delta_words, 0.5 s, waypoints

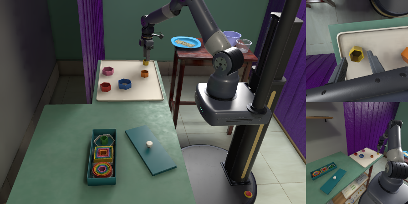R 1 697 1532, 0 100 0, 31 0 -95, 48. Base. Camera 754, 3 56 83, 100 -6 0

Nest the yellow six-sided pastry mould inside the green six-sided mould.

R left 2 down 27 tipaway 0 B500500500
